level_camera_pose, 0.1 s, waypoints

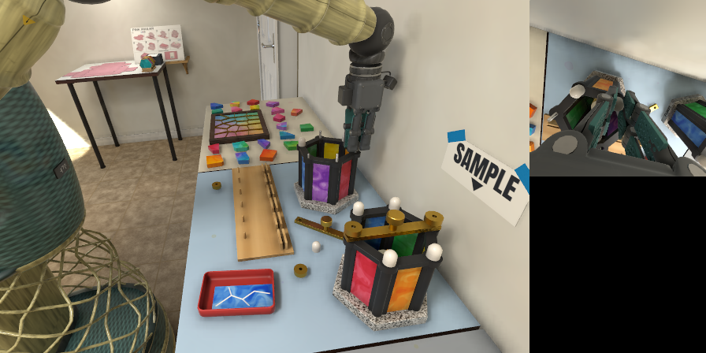R 199 311 631, 0 100 -1, 12 -1 -99, 13. Camera 480, -3 53 85, 100 5 0
R550578408500600499512499401013

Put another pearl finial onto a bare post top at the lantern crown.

R550579408500600499512499401007
